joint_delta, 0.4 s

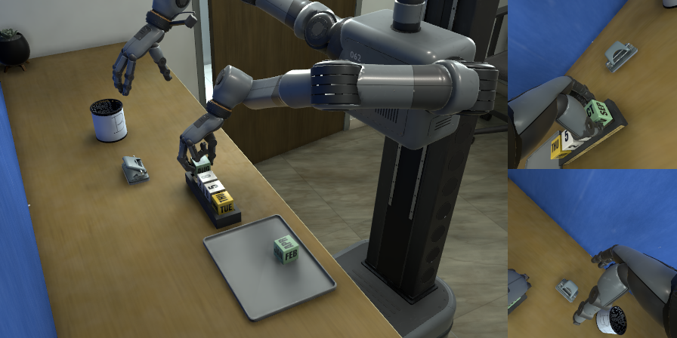R joints 32 101 -17 100 -86 66 -163, 543 -361 261, 0 0 -100, 100 0 0, 96, tips 17 -13 122, 29 106 123, 6 107 125, -18 107 121. L joints 106 4 -98 88 65 -75 103, 482 -231 70, 2 14 -99, -99 15 0, 34, tips 17 -20 124, 26 -71 125, 6 -71 124, -13 -42 57. Torso joints 527. Base. Camera 1001 771 836, -46 -68 -57, -82 57 -1

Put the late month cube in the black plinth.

L492502492502491505504486t503476494i499513497m500512496r500501501 B500500500
